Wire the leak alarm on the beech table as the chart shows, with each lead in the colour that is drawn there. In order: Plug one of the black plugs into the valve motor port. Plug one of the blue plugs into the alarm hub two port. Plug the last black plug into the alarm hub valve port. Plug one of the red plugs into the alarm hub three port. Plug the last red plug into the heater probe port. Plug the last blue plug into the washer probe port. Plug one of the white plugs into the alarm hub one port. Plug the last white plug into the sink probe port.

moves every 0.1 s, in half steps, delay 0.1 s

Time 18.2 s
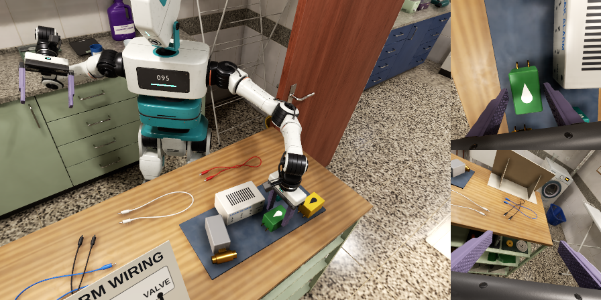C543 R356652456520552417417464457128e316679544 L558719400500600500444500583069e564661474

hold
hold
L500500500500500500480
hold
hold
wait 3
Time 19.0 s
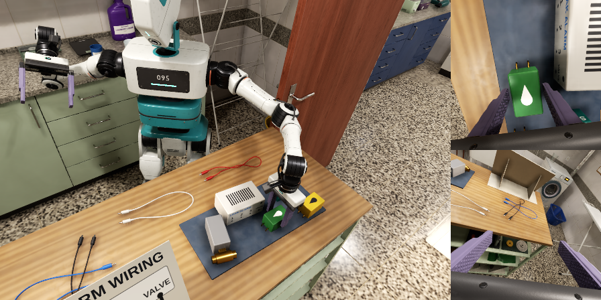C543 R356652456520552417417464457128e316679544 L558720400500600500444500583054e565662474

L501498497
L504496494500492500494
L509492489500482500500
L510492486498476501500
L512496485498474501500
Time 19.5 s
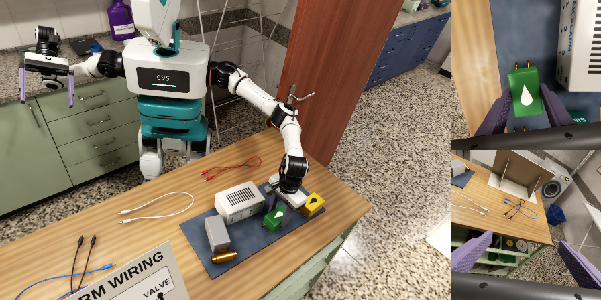C543 R356652456520552417417464457128e316679544 L559719398500600501438500579054e564661473

L514500485500474500500
L512500485499476498500
L508502487499478498500
L508506491500484500500
L507506496500492500500
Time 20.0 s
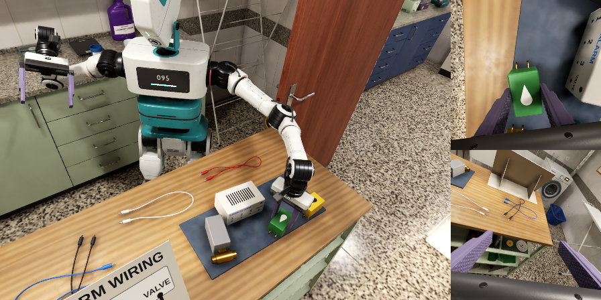C543 R356652456520552417417464457128e316679544 L562719394500600500422500562054e560660469

hold
hold
L500500500500500500500
hold
hold
L500500500500500500514
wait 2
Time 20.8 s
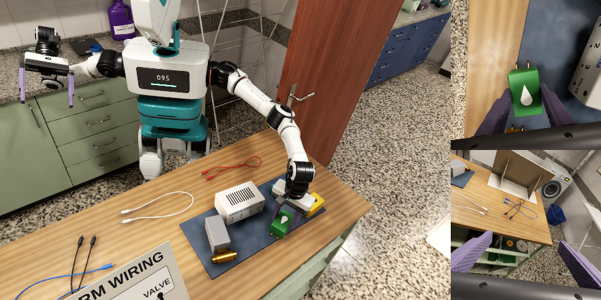C543 R356652456520552417417464457128e316679544 L563720394500600500419500559054e560660468

hold
hold
hold
L500492500
L500476500
L504454501497500499500
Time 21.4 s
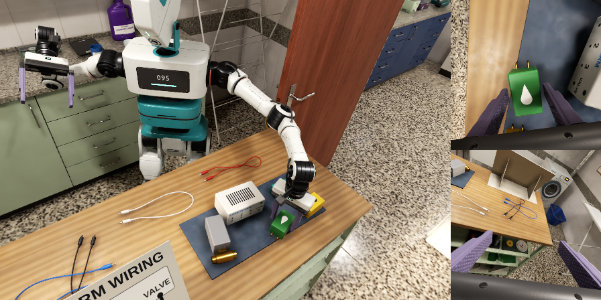C543 R356652456520552417417464457128e316680544 L563719394500600500419500559068e560660468

L511436501492500496500
L524434502482500491500
L544444504470500485500
L549458506467500484500
L538470506472500486500
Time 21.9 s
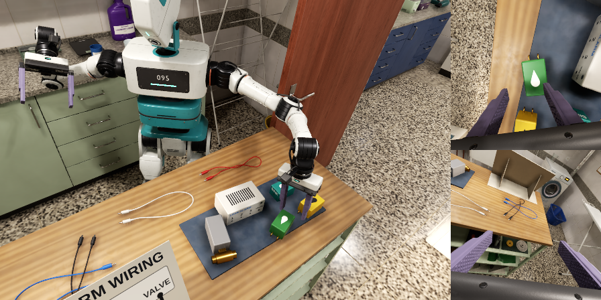C543 R356652456520552417417464457128e316680544 L570703395509598483420517558068e568656476

L520484504483500493500
L509494501493500498500
hold
L500500500
hold
B500500505
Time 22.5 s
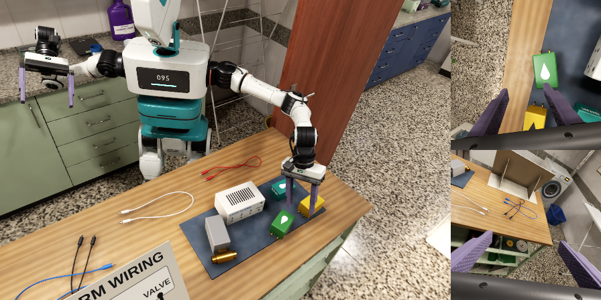C543 R356652456520552417417464457128e316680544 L574700395514595472421527555068e574656486

B500500517
B500500534
R502500499 L503502503 B500500550
R504500499 B500500560
L502500501 B500500562
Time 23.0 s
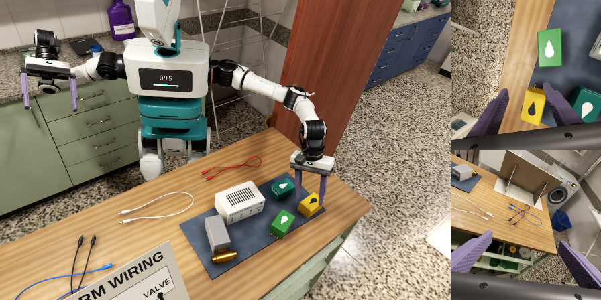C543 R365652448528552419421465450128e316679532 L587700408516595474416527548068e579656498

B500500559
B500500551
B500500537
R498500500 L498500498 B500500519
hold
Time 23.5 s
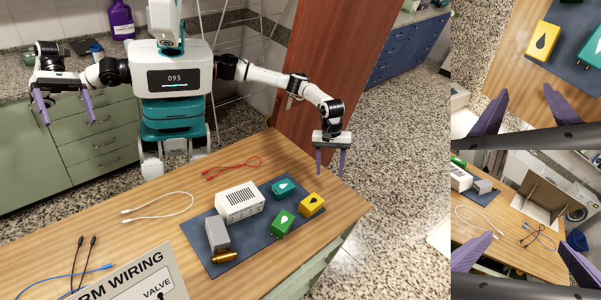C543 R386652433543552427433464435128e321679505 L612700439521595477408527530068e585656526

R496500500 L496500496
hold
hold
R500504498500498500460
R494520486500494502460
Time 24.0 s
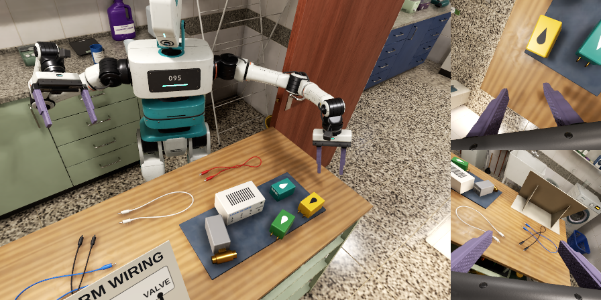C543 R386652432544552427434464434128e321680504 L612700440521595478408527529068e585656526

R487540470498488504460
R481564452498478504500
R476582441496472504460
R474592433494470504460
R472594431492470504460
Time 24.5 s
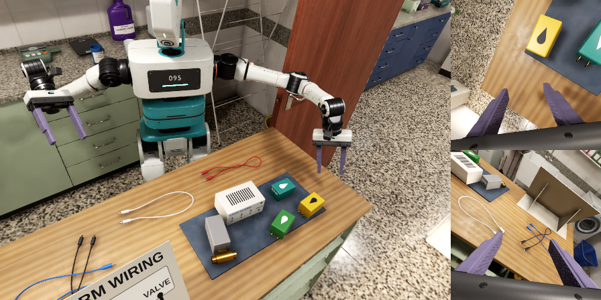C543 R383666423554553434446462425088e325689509 L612700440521595478408527529068e585656526

R472594431490468506460
R476594429488466508466
R484592424484464518500
R494588422481460528500
R508568432479458539500
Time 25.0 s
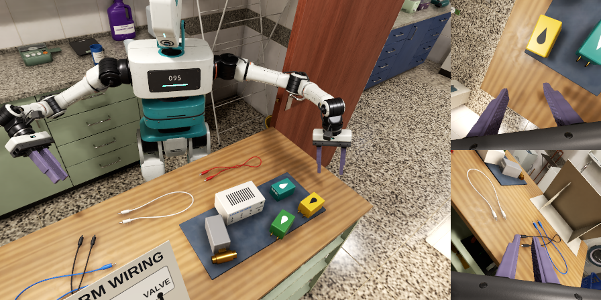C543 R377692403569552450476451416022e327691504 L612700440521595478408527529068e585656526

R517548444479460545500
R523532455483464544500
R523518465485468544500e510460430
R525510469487468544500e528490429
R531506473489464544500e544504421
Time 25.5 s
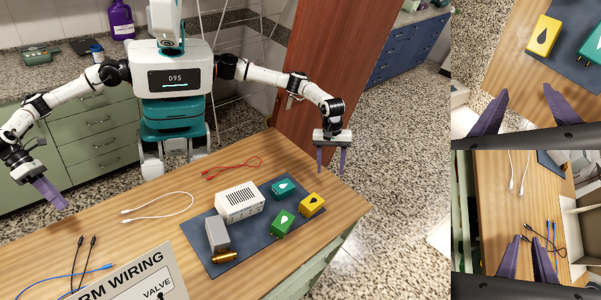C543 R381705389561571465529439426022e326677484 L612700440521595478408527529068e585656526

R533502473491460546500
R535500473493458548500
R541502471495450550500
R545502469499444550500
R545500469505440550500
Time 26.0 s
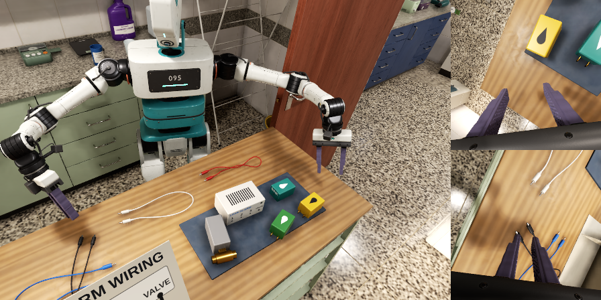C543 R391707382537591480578458453022e342675460 L612700440521595478408527529068e585656526

R543502471509438548500e604444419
R541518473511442542500e596440438
R531534475511454534500
R516544486506472518500
R506542494502490506500
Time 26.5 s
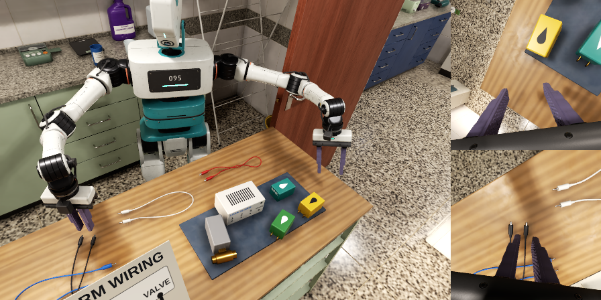C543 R402710374503600499600497501022e370662441 L612700440521595478408527529068e585656526

R500526498
R502508500498500500500
hold
hold
hold
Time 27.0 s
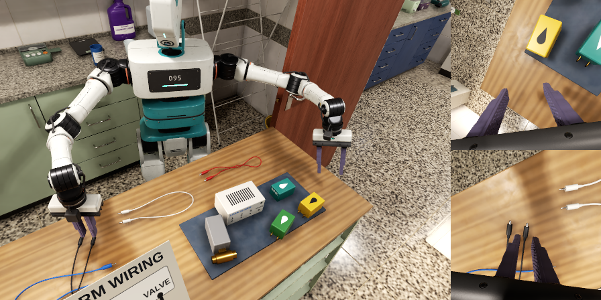C543 R403716374499600500600501506022e372664440 L612700440521595478408527529068e585656526

R500526500
R502552500
R500556502500498500500
R500546500
R500536500
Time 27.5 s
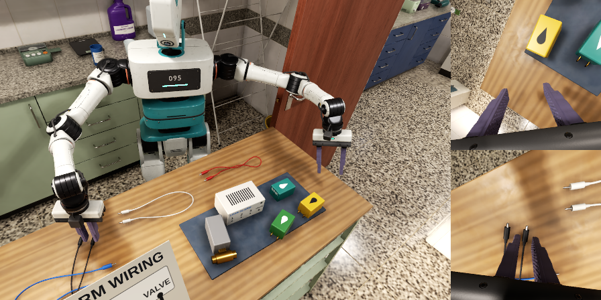C543 R403724374500600500600500507022e372667441 L612700440521595478408527529068e585656526

R500528500
R500518500
hold
hold
hold
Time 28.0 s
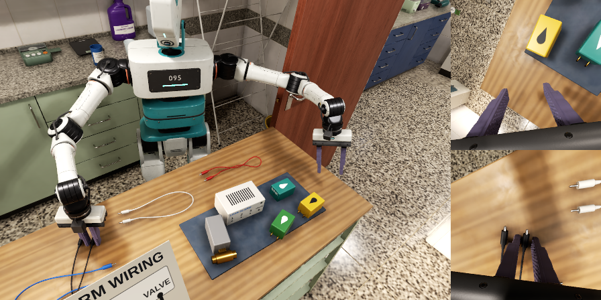C543 R403730374500600500600500507022e372670442 L612700440521595478408527529068e585656526

R500504500500500500478
hold
hold
hold
hold
hold
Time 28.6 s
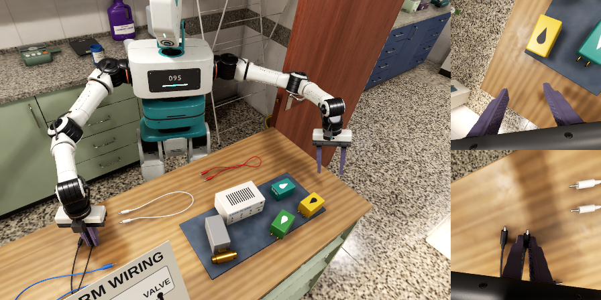C543 R403730374500600500600500507011e372670442 L612700440521595478408527529068e585656526

R500490498
R500462494
R502440490
R502440492
R502458496
R500480498
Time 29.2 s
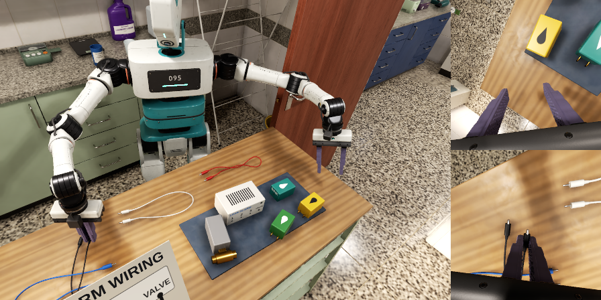C543 R403720372500600499600500507011e373664440 L612700440521595478408527529068e585656526

hold
hold
hold
R514482504496512498500 L478500487498504500460
R532460507492526494500 L451500469496508500460
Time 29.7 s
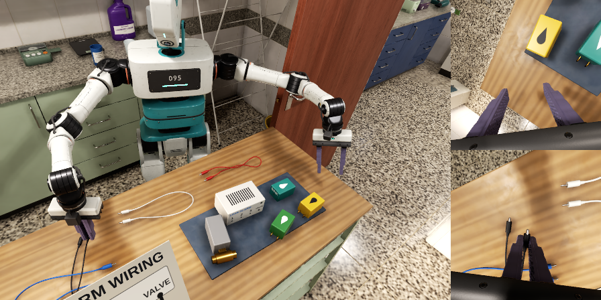C543 R403717372500600500600500507011e373663440 L612700440521595478408527529068e585656526

R548438511486540490500 L423500454494514500460
R558422513484552488500e494500502 L405498442492518500460
R568414514484560484500e500488498 L394498437490518500460
R576414518485566478500e500474496 L392500435492518502500
R579420520489568474500e500466496 L390500435494520504500
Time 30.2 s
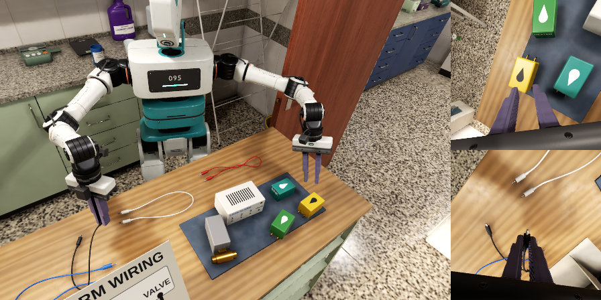C543 R419698375507598483592487462011e371662440 L588700425518593468413530540028e583658520

R581428522493570472500e510466494 L388498435494520504500
R583442524499570472500e524472491 L388500435494520504500
R585454524503570470500e532482491 L388500435494520506500
R585468524507570468500e540498491 L388500437496522510500
R585482524511570468500e548508491 L386500437496522514500
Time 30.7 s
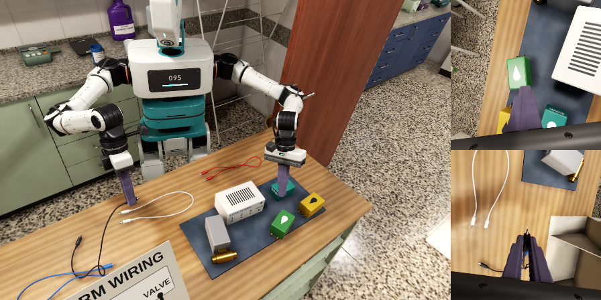C543 R442681382517595472543468416011e376654438 L557700407506592462421528555000e575660503

R585496526517568470500e542498493 L384498437496522518500
R583506528521566469500e536496495 L382498437499524524500
R581514528525566469500 L380498439499526530500
R581522528531564469500 L380498439497526532500
R581534530537560469500 L387502443497524534500
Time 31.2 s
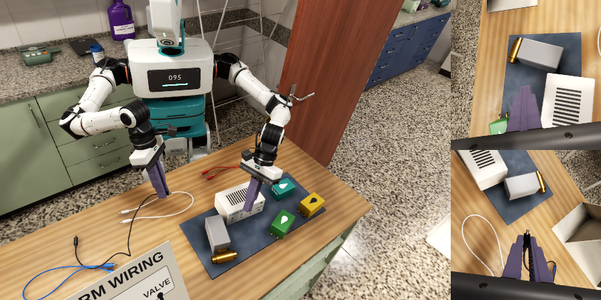C543 R464682389527594477476484404011e388655437 L525699390478590462431513571000e560661486

R579538530539558471500 L399504449497520534500
R575546530543556473500 L431516464497514526500
R575550530547554475500 L466528481496508514500
R573556530551550477500 L488522494
R571558530553546479500
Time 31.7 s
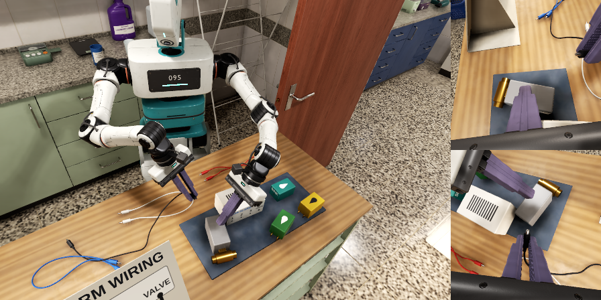C543 R485694398543590498432531434011e400664438 L506703380453582466441500581000e545663476

R565560526552542483500
R557560523548536487500 L502500500
R536552515532524491500
R516542508514510496500
R504524502
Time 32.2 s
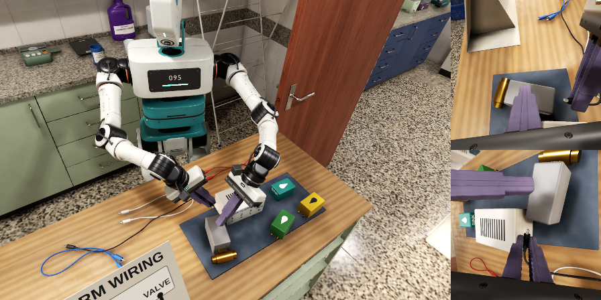C543 R499708404555581517423558474011e409674442 L506704380453581465441500580000e545664476

R502508500500502500500
R500500500
hold
hold
hold
hold
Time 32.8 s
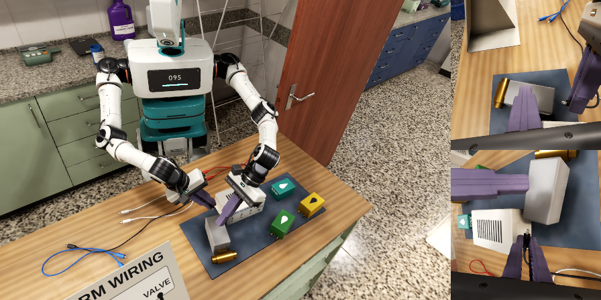C543 R500711404556581518423559477011e409675442 L506704380453581465441500580000e545664476

R498522498500498500500 L498518500
R496544498 L498536502
R498554498 L498540502
R500548494498500500500 L500530500
R502534492 L500526504502500500500
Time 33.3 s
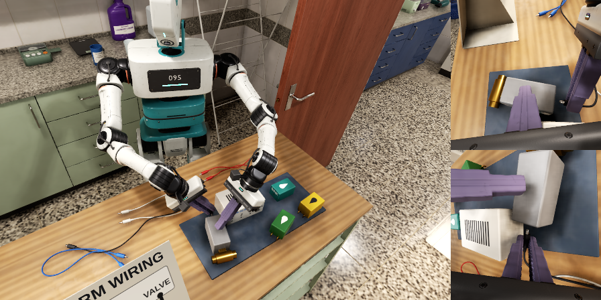C543 R499720403556581518423559476011e409678443 L505710380453581465441500580000e546667477

R504516488 L500526506504500498500
R504506490 L500538510508502496500
L500548512510502496500
L500550512
hold
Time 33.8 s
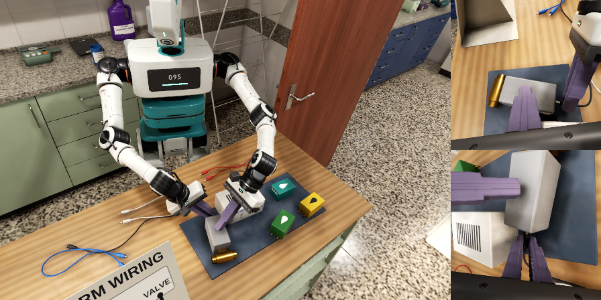C543 R500723402556581517423559475011e411678444 L505711380454582465441501581000e545667477

hold
hold
hold
R502504492
hold
hold
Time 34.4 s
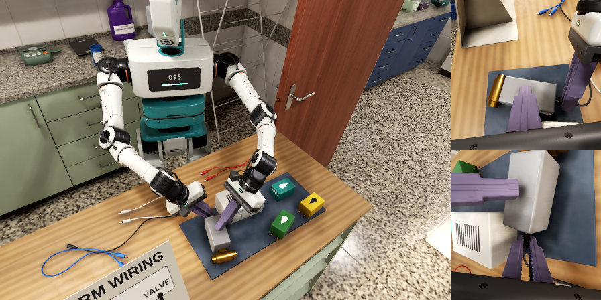C543 R500724401556581518423559475011e411678444 L505711380454581465441501581000e545667477

hold
R502504496502500500500
R502504496504498500500
R504502492
R504502490
R504502488
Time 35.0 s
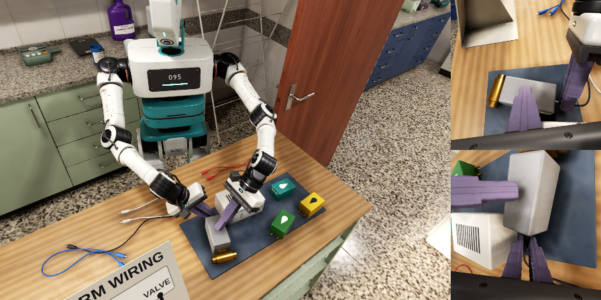C543 R500724401556581519423559476011e413676444 L505711380454581465441501581000e545667477

R504500486498502500500
R504500486
R504500486
hold
hold
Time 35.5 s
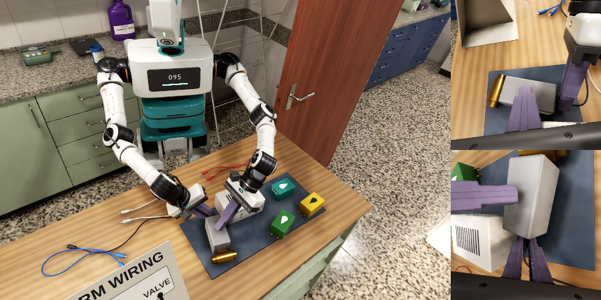C543 R500724400555581519423559476011e415675444 L505711380454581465441501581000e545667477

hold
R502500486
R504500482
R503500478496504498500
R503498474
R503498472494504498500
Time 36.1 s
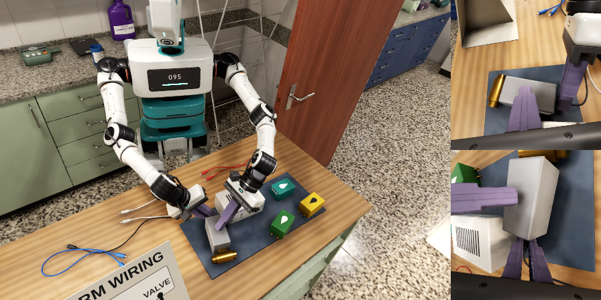C543 R500724400555581520423559476011e416674444 L505711380454581465441501581000e545667477

R501496472494506498500
R501496474
hold
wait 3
R502498484496502498500
R500500492500500500500
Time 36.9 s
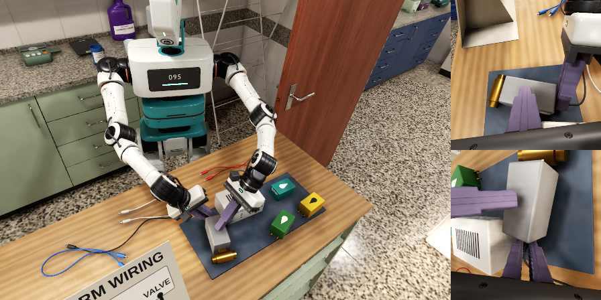C543 R501724399556581519423559476011e417673444 L505711380454581465441501581000e545667477

R500502496
R500502498500500500500
hold
R500502496
R500500490500500500500
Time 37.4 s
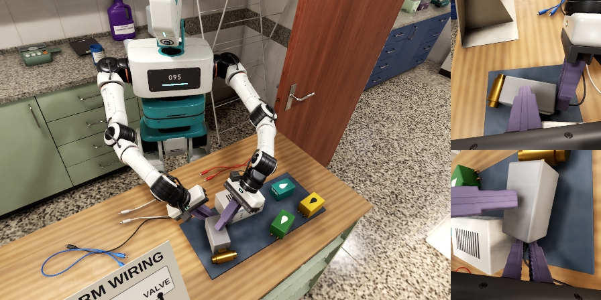C543 R501724399555581519423559475011e416673444 L505711380453581465441501581000e545667477

R502500484498502500500
hold
L500546512
R502500488 L500522506506500498500
R500502492498502498500 L500498502500500500500
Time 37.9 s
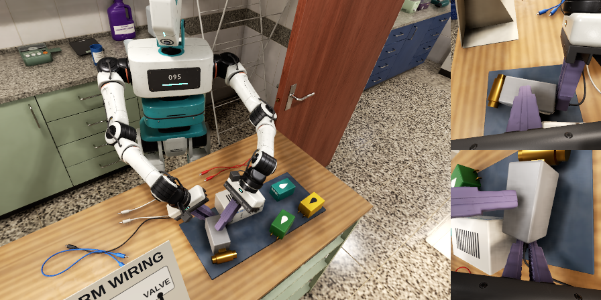C543 R501724399555581520423558475011e417672444 L505711380454581465441501581000e545667477

L500494500
R500502494500500500500
L498496500
L500498500500500500500
R500502496498502500500
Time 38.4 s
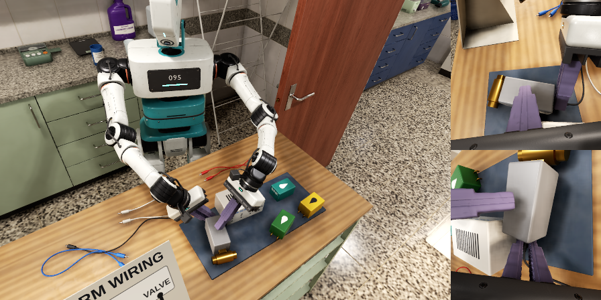C543 R501724398555581520423559475011e417673444 L505710380454581465441501581000e546667478

hold
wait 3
L500502498
L500504498
hold
hold
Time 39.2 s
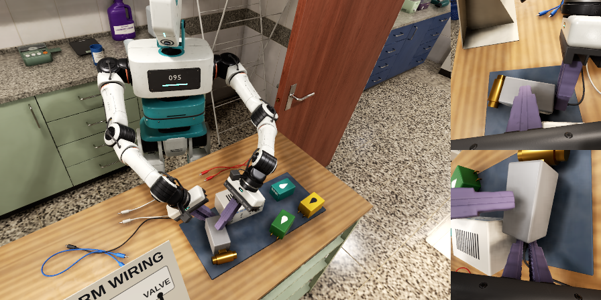C543 R501724398555581519423559475011e416673444 L505710380454581464441501580000e546667478

hold
R500502498500500500512 L504476502500500498500
R498498496 L512454506498498492500
R490484494 L540452519495492472500
R478462491498500500500 L565466532493490454500
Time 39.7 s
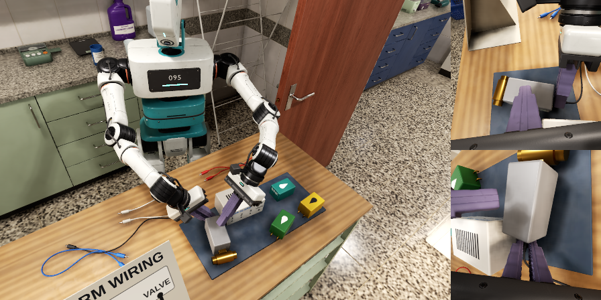C543 R500724398555581520423559475011e417673443 L508704381459583463440505580000e548665478

R464436489490496500500e464498487 L561476530493490458500e539484521
R454430487480490505500 L545490523495492470500
R440450482462476509500 L524500509498496484500
R429472478446460515500 L508500502500500494500
R425486478441452522500
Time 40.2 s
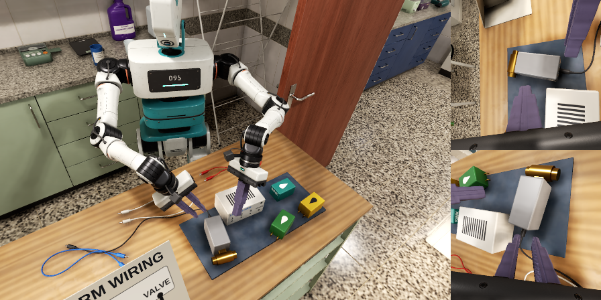C543 R488709394550587508425547453023e406671440 L520700387486589456439527574000e556661483

R425486476441450524500
R423488476445446527500
R421488478449444529500
R421488478455442531500
R419488478459440533500
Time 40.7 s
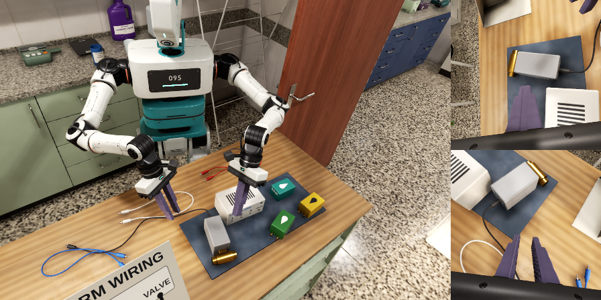C543 R467705387531593478457494410023e388669439 L520700387486589457439527575000e556661483

R417488478465438535500
R417490480471436535500
R417492480475434535500
R417492480479432537500
R415492480483432536500
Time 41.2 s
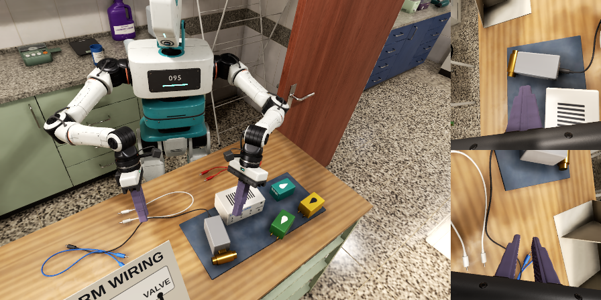C543 R446703382520592465515462409023e371664441 L520700387486589457439527575000e556661483

R416490482483434536500
R416490482483434538500
R418490482485434540500
R417490480487434540500
R417490480489434540500
